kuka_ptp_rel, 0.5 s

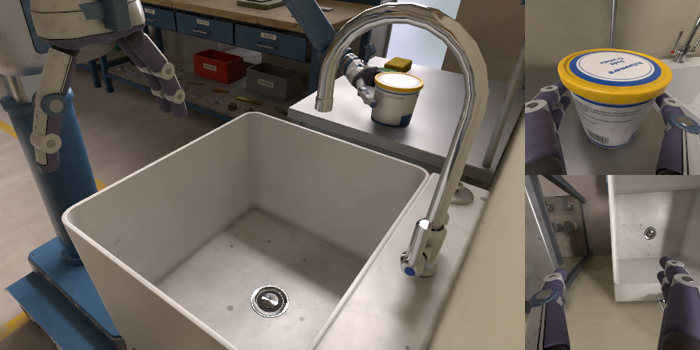R joints 136 0 56 0 -79 -90, 662 -225 1117, 1 0 -100, 0 100 0, 126, tips 0 -75 146, 12 74 147, -12 74 147. L joints 105 46 62 96 -57 -53, 714 506 921, 91 -34 -22, -34 -94 1, 124, tips 0 71 146, 12 -70 146, -12 -70 147. Torso joints 718. Camera 989 -414 1297, -49 66 -57, 80 60 1

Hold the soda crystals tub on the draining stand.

R: PTP_REL {A1 -0.06, A2 -0.01, A3 -0.10, A4 0.00, A5 -0.05, A6 0.00}
L: PTP_REL {A1 -0.59, A2 -0.50, A3 -0.71, A4 0.52, A5 -0.29, A6 0.13}
L: GRIP(113.0)
L: SET_thumb({thumb_x 0.0, thumb_y -5.1, thumb_z 0.5})
L: SET_index({index_x 0.0, index_y 7.3, index_z 1.0})
L: SET_middle({middle_x 0.0, middle_y 5.4, middle_z -0.1})
